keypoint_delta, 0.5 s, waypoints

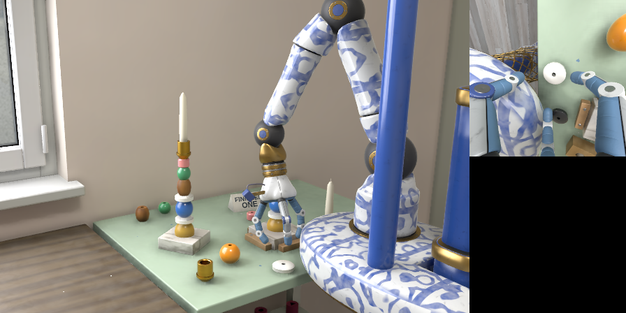R 125 529 1247, 15 96 -25, -10 26 96, 81, tips 0 -49 146, 42 24 146, -42 24 147. Base. Camera 613, 0 26 97, 100 -1 0

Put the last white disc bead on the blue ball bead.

R530562516412447446467503428t500500500i500500500m500500500 B500500500
